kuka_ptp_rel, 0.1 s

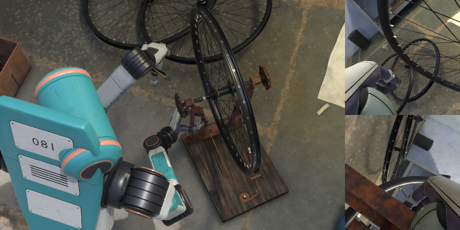R joints 35 7 -44 58 -83 -54 36, 628 -166 240, 53 -81 -26, 84 55 -1, 25, tips 14 21 122, 21 60 122, 4 61 122, -12 59 119, -28 63 108. L joints 55 -5 -36 107 -9 -104 33, 623 -43 539, 0 0 -100, -100 0 0, 93, tips 15 10 122, 21 -103 119, 4 -105 123, -13 -106 119, -28 -102 98. Torso joints 32. Camera -192 -471 2120, 38 19 -90, 33 -94 -6

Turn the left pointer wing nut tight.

R: PTP_REL {A1 0.12, A2 -0.10, A3 -0.02, A4 -0.22, A5 -0.03, A6 0.01, A7 0.08}
R: GRIP(9.7)
R: SET_thumb({thumb_x -0.1, thumb_y 1.6, thumb_z -1.1})
